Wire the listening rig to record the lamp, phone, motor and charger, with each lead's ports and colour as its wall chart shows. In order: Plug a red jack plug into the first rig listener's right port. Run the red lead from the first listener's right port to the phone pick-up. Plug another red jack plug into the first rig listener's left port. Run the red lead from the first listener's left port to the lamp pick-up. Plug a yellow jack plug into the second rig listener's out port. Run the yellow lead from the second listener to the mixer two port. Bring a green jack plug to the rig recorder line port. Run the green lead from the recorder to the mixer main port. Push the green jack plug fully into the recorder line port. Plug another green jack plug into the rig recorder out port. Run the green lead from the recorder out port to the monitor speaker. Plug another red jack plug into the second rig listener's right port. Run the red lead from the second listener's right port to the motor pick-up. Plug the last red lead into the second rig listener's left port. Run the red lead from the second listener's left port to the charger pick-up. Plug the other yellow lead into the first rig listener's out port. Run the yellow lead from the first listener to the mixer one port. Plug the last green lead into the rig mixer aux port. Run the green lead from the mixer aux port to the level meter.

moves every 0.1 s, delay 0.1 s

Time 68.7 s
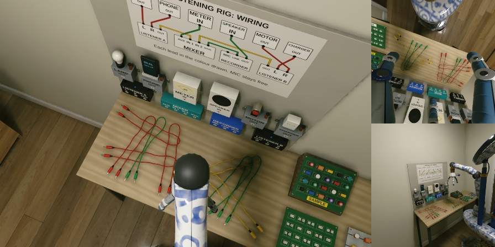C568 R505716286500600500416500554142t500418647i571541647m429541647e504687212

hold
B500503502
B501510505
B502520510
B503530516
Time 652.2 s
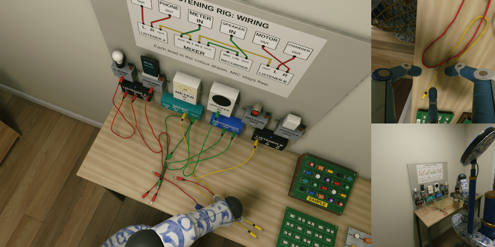C568 R537803278500600500567500574050t500467634i528516634m471516634e480690249

hold
R489501507500504503500t500503499i498499499m503499499
R477502515501509506500t500508499i493496499m508496499
R472503519502516509500t500511499i490495499m510494499
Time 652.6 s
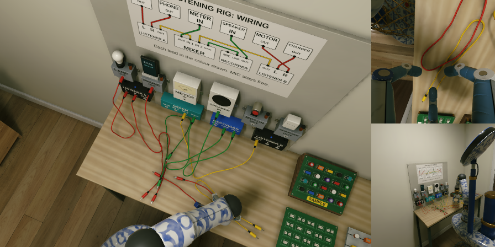C568 R534803280497600501571502571047t500469633i527516634m472516633e479690249

R472503519503522511500t500501498i497498497m503498497
R473503518502525513500t500511495i486492492m514492492
R474503516500527514500t500503500i497498500m503499500
R476503516499527515500t500508497i491495496m509495496
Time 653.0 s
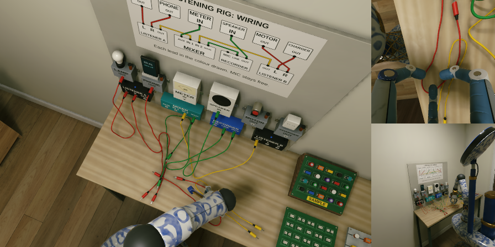C568 R522805289482598507589513544023t500479630i516509629m484509629e479691252

R477503516499526515500t500497503i503502504m497502504
R477504516498525516500t500501500i497498500m503498500
R476505516496524517500t500497502i504503503m496502503
R475507516494522517500t500499501m497502502
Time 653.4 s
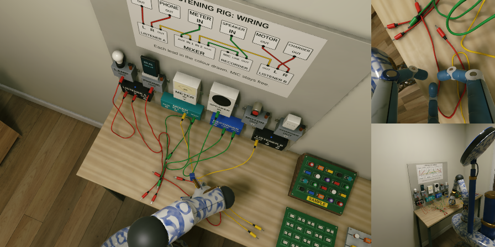C568 R511806296464592514593535506019t500480631i514508631m485508631e480693257

R476510516494520516500
R483514512494515514500i502501501m498501501
R490516507494510511500
R495511503
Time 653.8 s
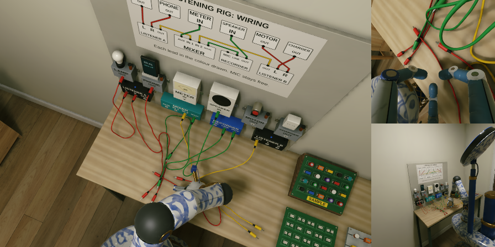C568 R501812302448584516580555477026t500479633i518511632m482510633e485699268

R498503501500501502500
hold
hold
R503504509
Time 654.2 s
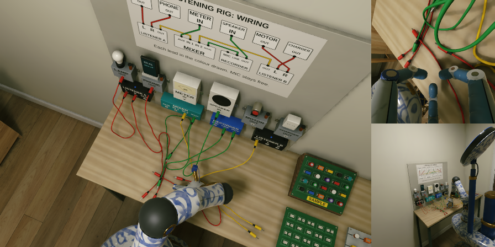C568 R501813303446583516579556476026t500479633i518511633m482510633e485700269

R505507517
R504508520500501500500e501511516
R503507518
R501507517
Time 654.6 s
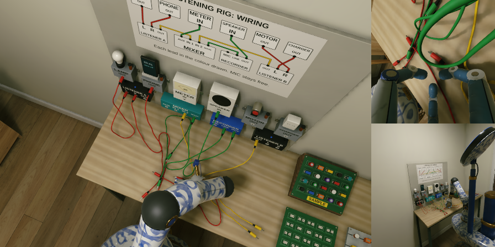C568 R502816310446583516579556475026t500479633i518511633m482510633e486703273

R499507515
R496506512
R493505509
R490503506
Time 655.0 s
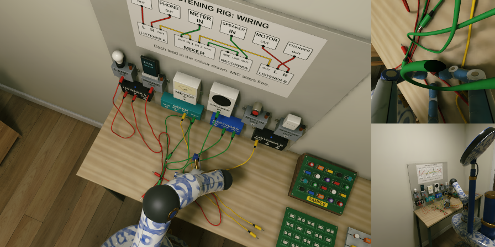C568 R501819316446583516579556475026t500479633i518511633m482510633e487707278

R490501504
R493500502
hold
hold
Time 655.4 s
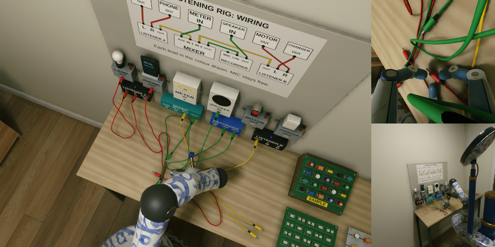C568 R498819317447583517579556475026t500479633i518511633m482510633e485706278

hold
R499499502500498500500
R497498504500496500500t500503500i498498500m502499500
R498501503t500506500i496497500m504498500
R500504500
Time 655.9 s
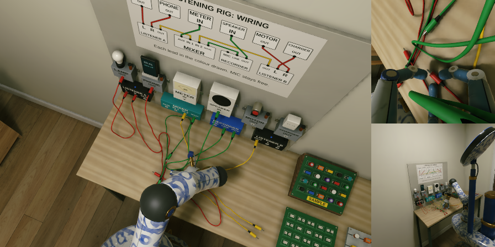C568 R497819318446583515580556478025t500480633i518510633m482510633e485707279

R500504499t500504500i496498500m504497500
Rt500504500i495498500m504498500
Rt500504500m504498500
Rt500500499i498500499m502500499
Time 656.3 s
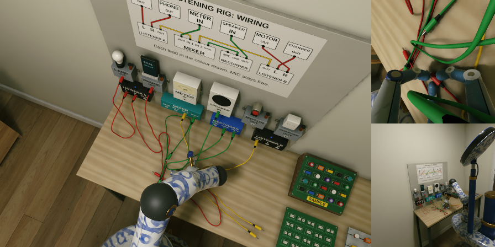C568 R497820318446583515580556478013t500486633i513507633m486507632e485707279

Rt500503498i495498497m505498497
Rm505498497
Rt500504498i494498497m506498497
R499498499
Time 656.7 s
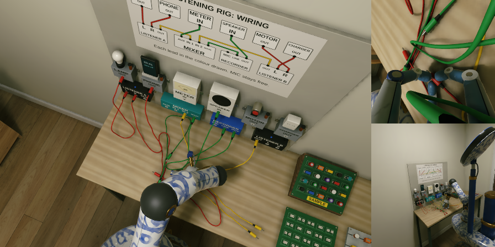C568 R497820318446583515580556478010t500488631i512506632m488506632e485707279

R499493496t500503499i493497496m507498496
R499489489t500503499i492497495m508497495
R498487481m509497495
R496484476t500503499i490496494m510496494
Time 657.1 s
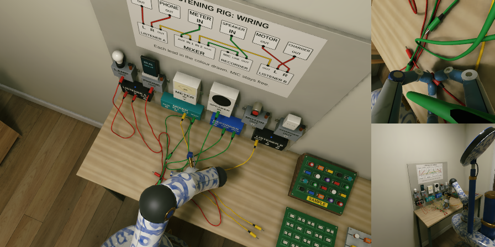C568 R497817316446583515580556478008t500491630i512505632m488505632e484705277

R493480474t500503498i489496493
R492476481500500501500t500504498i488495492m511495492
R494471493501501503500m512495491
R495466502503502505500t500504499i487495491m513495491
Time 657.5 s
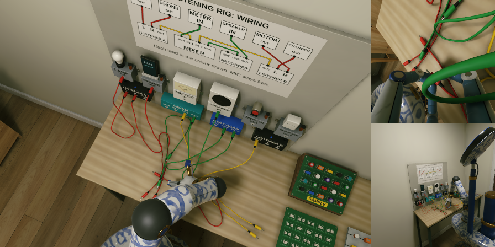C568 R494809306446583516580556478006t500492629i512505633m488505633e481697266

R496462504504503506500t500504499i487494490m514494490
R495458504506505508500t500503500i487495491m513495491
R494454505507506511500t500501501i488495492m512495492
R494449506509507514500t500500502i489496493m510496493
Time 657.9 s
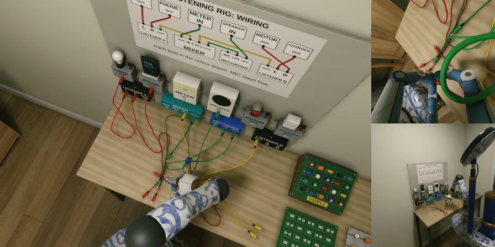C568 R492792308440576525573564478004t500495627i512504633m488505633e478692255

R494444507512509516500t500498503i491497495m509497495
R493440506513510517500t500497504i493498496m507498496
R492439506514510519500i494499496m506499496
R492439507515511520500t500497503i494499496m506499496
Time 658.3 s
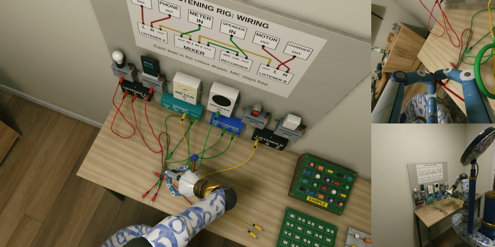C568 R489767311430557544555582482004t500495628i511504634m488504634e476688243

R492438507516512521500t500497503i495500497m505499497
R492439507516512521500m505499497
R492439508516512520500i496500497
R491438508516512520500m504500498
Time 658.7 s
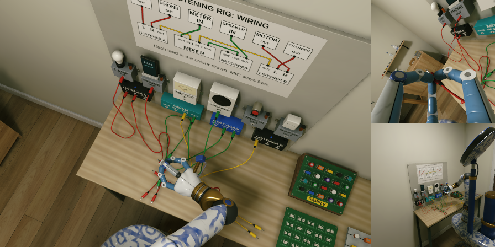C568 R485739315428523566527596495006t500492631i512505634m488505634e472687231

R490438507515511520500i496500498
R491439507514510519500m503500498e490503466
R491438508514510518500i497499498
R492439508512510515500
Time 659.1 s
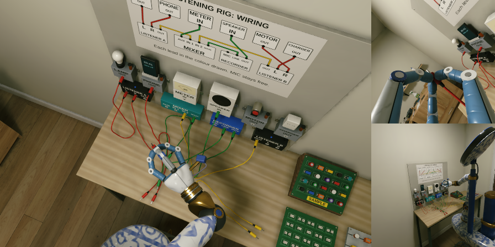C568 R481711318439489578500599514007t500491631i512505634m488505634e466687216

R492441507510508513500
R492444507508506511500
R493450507506505507500
R494455506
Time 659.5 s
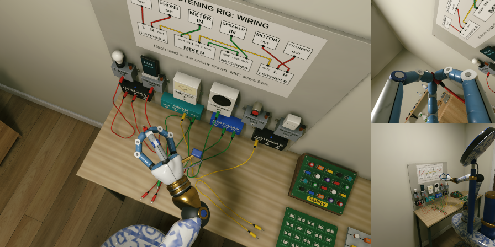C568 R478685322452466581484594529007t500491632i512505634m488506634e463689205

R495460505501501502500
R496464504
R496469504
R496472504
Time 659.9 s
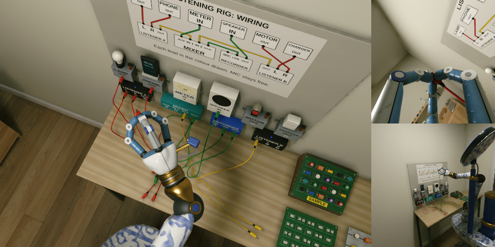C568 R476667324454463581482593532007t500491632i512505634m488506634e463690203

R497475503
R497477502
R498481502
R498483502
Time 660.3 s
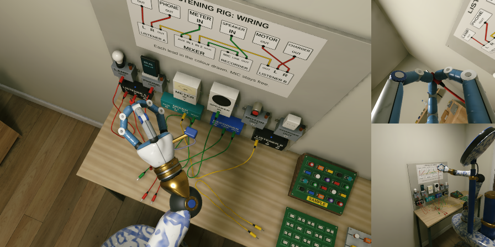C568 R474655326454463581482593532007t500491632i512505634m488506634e463689205

R498485502
R498487502
R499488502
R499489501
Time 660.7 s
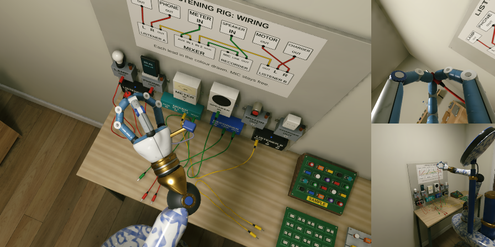C568 R473649327455463581482593532007t500491632i512505634m488506634e463689206

R499489501
R499491501
hold
hold
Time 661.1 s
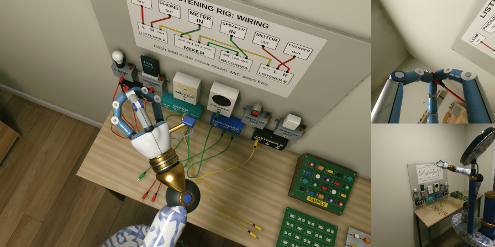C568 R473644327455463581482593532007t500491632i512505634m488506634e463689207

hold
hold
hold
hold
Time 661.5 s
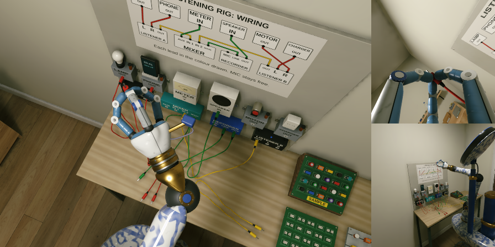C568 R473644327455463581481593532007t500491632i512505634m488506634e463689207

hold
hold
hold
hold
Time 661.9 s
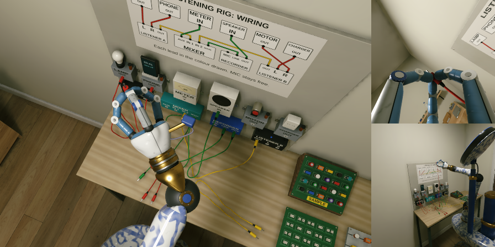C568 R473644327455463581481593532007t500491632i512505634m488506634e463689207

hold
hold
hold
hold
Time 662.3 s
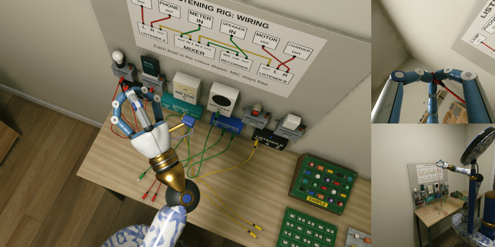C568 R473644327455463581481593532007t500491632i512505634m488506634e463689207

hold
hold
hold
hold
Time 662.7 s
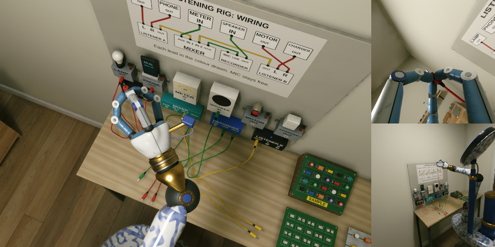C568 R473644327455463581481593532007t500491632i512505634m488506634e463689207

hold
hold
hold
hold
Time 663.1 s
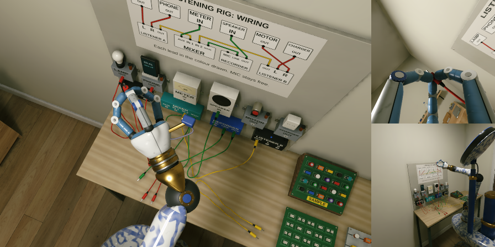C568 R473644327455463581481593532007t500491632i512505634m488506634e463689207

hold
hold
hold
hold
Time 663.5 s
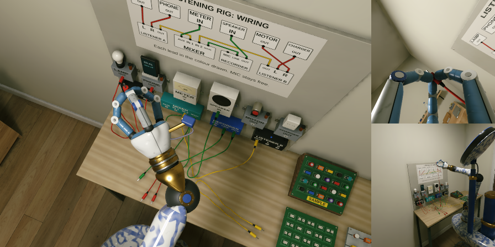C568 R473644327455463581481593532007t500491632i512505634m488506634e463689207

hold
hold
hold
Re496499501
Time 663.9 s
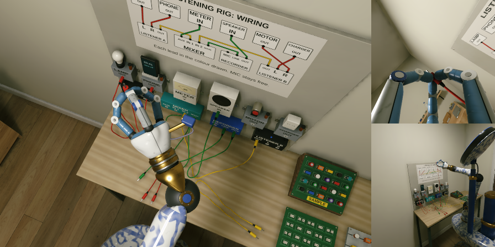C568 R473644327455463581481593532007t500491632i512505634m488506634e463689207

Re492499503
Re491499504
R506500495500503500500
R517500487500506500500
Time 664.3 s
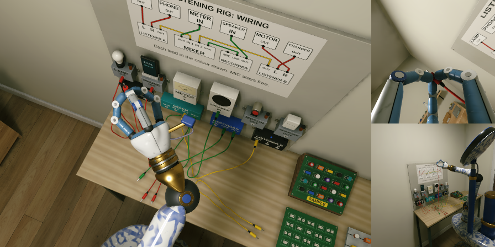C568 R473644327455463581481593532007t500491632i512505634m488506634e461688209

R523499480500508500500
R525499480500508500500
R524500481500509500500
R525500481500509500500
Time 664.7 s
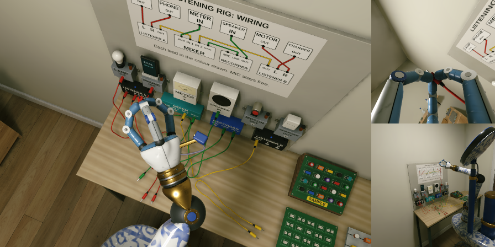C568 R482644320464462585485593534007t500491632i512505634m488506634e458690203

R524502480500509500500e489505491
R525505480500510500500
R524508480500510500500
R525511480500511500500
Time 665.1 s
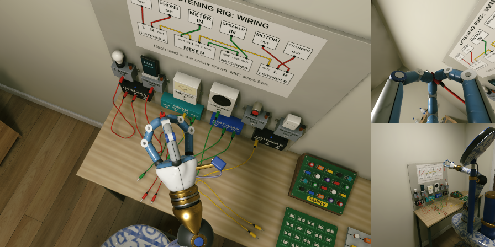C568 R493645311476462590490593536007t500491632i512505634m488506634e454692199

R525516481499511500500
R524521481499511500500
R525526481500511500500
R525530481500511500500e482504499
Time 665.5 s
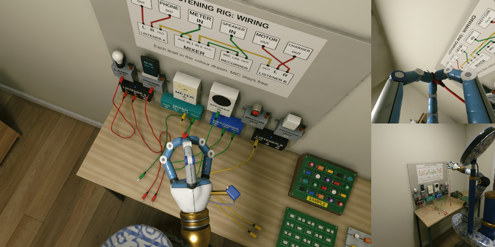C568 R505652302492462592496593537007t500491632i512505634m488506634e449695194

R525530485499510500500e482501507
R522526494499508500500e493499508
R523524496498507501500e499498506
R526524494495507504500
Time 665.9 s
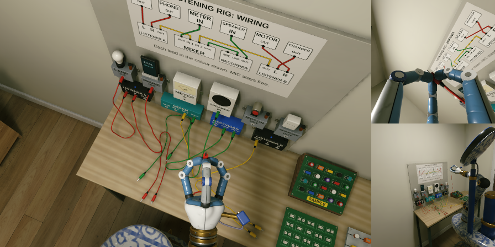C568 R516665296505462592502593538007t500491632i512505634m488506634e444696195

R531529491492508506500i497500498
R538535490489509507500
R543539489487510509500
R545540487485510510500t500499501
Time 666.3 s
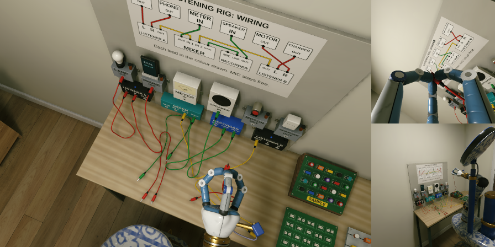C568 R530679292519473595498596527007t500491632i512505634m488506634e444694198

R545541487485509510500
R546542487485509509500
R546542488484509509500e520489529
R545541488484509509500e523490531
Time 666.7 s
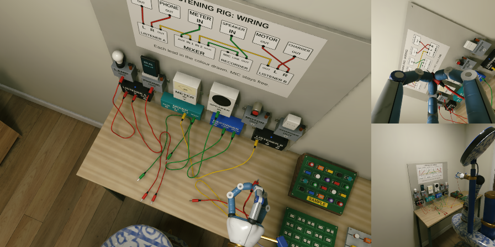C568 R550698286534498594486599507008t500491632i512505634m488506634e451690206

R545542489485508508500
R545543491485508508500
R542546497485506507500
R537548506485504506500
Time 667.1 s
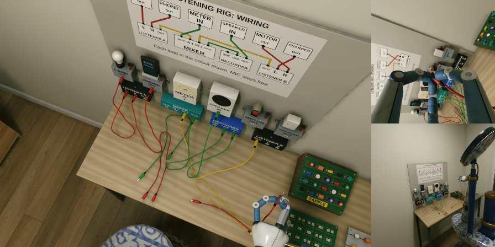C568 R570717281543524587473595487008t500491632i512505634m488506634e464686219

R530550518485501506500
R522550529486499505500
R515549537487497502500
R509547542488495501500
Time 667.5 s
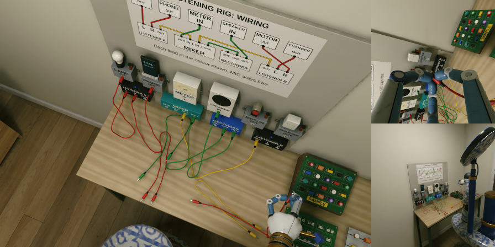C568 R584740287541546579465587467008t500490632i512505634m488506634e480688232

R506546545489494500500
R504546546490494499500
R504546546491495499500
R505546546492495498500
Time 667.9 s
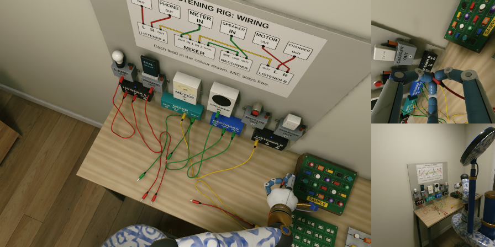C568 R587762305534560573468580449008t500490632i512505634m488506634e492693246

R505545543494496498500
R505542539496497499500
R505536533497497499500
R504529526498498499500
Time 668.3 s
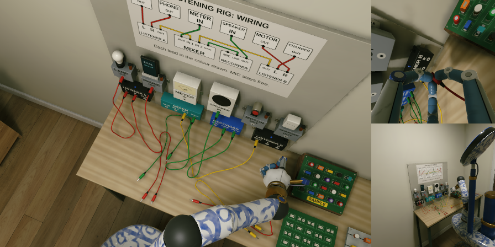C568 R590782323530567568472574439008t500490632i512505634m488506634e502702260

R504522519499499500500
R503518515
R502512510500500500500
R501504504
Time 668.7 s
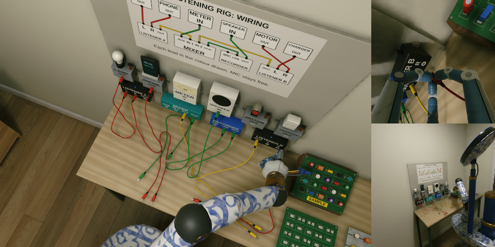C568 R592793332528569567473572436008t500490632i512505634m488506634e508709266

hold
hold
hold
R500500503504501499500
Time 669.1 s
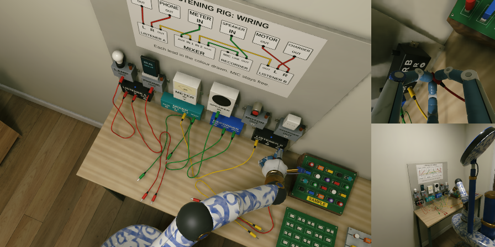C568 R593795333528569567473572436008t500490632i512505634m488506634e509710267

R501501505508502497500
R502502506510502497500
R502502505509501497500
R501501503506501498500
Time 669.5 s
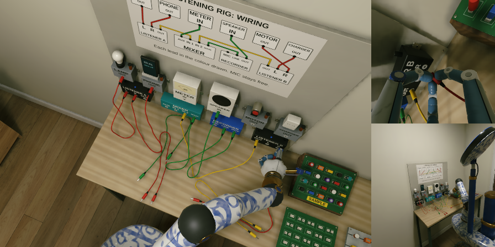C568 R593795335531561572474579444008t500490632i512505634m488506634e510710265

hold
hold
hold
R501501502501498499500
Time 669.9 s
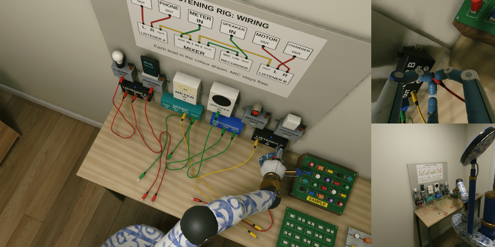C568 R594795336533557575475582449008t500490632i512505634m488506634e511711265

R501503504501496498500
R501502505501497498500
R501500504
R501498502
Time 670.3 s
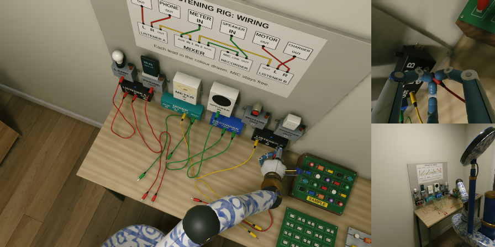C568 R594796337532555577479583449008t500490632i512505634m488506634e513712265

R501497502
Ri496499498
Rt500499500i497500498
hold
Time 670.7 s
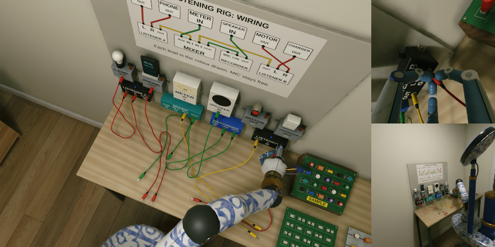C568 R594795338532555577479583449008t500490632i512506634m488506634e513712266

Rt500499500i496500498m504500498
hold
R500498499502500499500i495499498m505499498
R500495499506500498500i495499497m505499497
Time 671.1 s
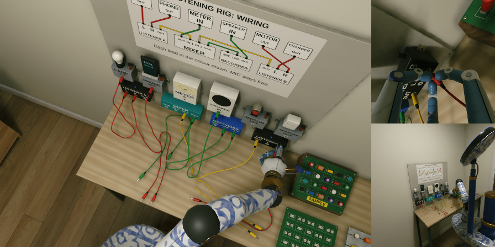C568 R594795338532555577479583449009t500489632i512506634m488506634e513712266

R499494499509499496500i494499497
R499497500511499495500m506499496
R500499500509500497500i493498496m506498496
R501499502m507498496
